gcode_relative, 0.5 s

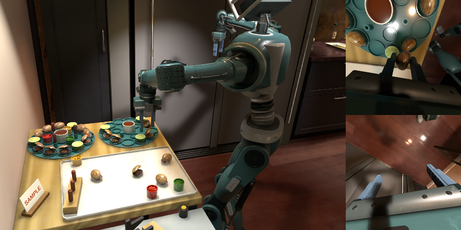R 324 -451 258, 0 0 -100, 0 100 0, 110. L 394 292 83, -1 1 -100, -78 -63 0, 35. Base. Camera -159 1307 671, 36 -83 -42, -91 -41 4

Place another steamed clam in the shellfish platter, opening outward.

T2 G91 G1 X14.5 Y-66.5 Z-9.1 A0.4 B0.0 C-8.2 S31.1
